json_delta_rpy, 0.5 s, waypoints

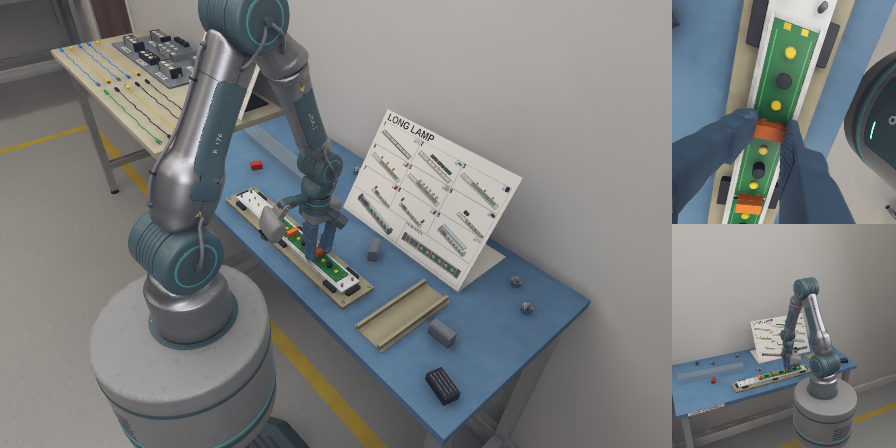R 359 23 43, -12 0 -99, -99 7 12, 29. Base. Camera -191 -643 853, 53 56 -64, 73 -68 1

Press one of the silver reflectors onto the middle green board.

{"arm": {"position": {"x": -0.1, "y": 0.3, "z": 0.3}, "grip": 0.45}, "base": {"forward": 0.0, "left": -0.1, "turn_left": 0.0}}
